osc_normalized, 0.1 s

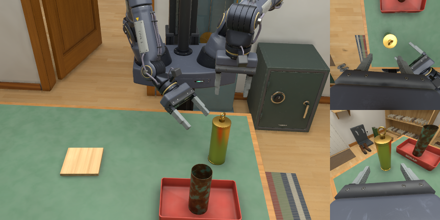R 554 7 961, 61 64 -47, 73 -69 0, 90. L 589 98 1091, 1 0 -100, -16 -99 0, 72. Base. Camera 1414 -120 1623, -81 2 -59, 2 100 1

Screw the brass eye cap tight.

[-0.013, -0.014, 0.010, 0.000, 0.000, 0.000, -0.63, -0.052, 0.042, 0.008, 0.000, -0.003, 0.038, -0.31, 0.000, 0.000, 0.000]
